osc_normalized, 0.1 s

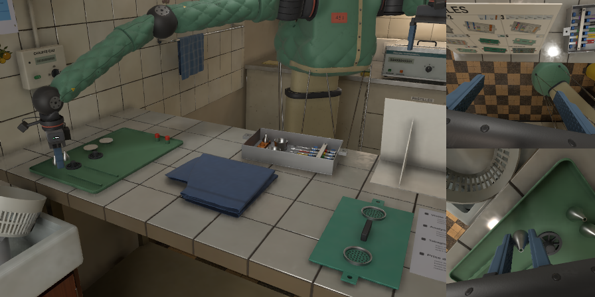R 484 -1143 48, 0 0 -100, -96 -28 0, 25. L 657 3 397, 0 0 -100, -81 -59 0, 110. Base. Camera 1707 -849 589, -90 18 -40, 20 98 0

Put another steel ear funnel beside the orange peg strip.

[-0.008, 0.060, 0.102, -0.002, 0.001, 0.014, 1.00, 0.000, 0.000, 0.000, 0.000, 0.000, 0.000, -1.00, 0.000, 0.000, 0.000]
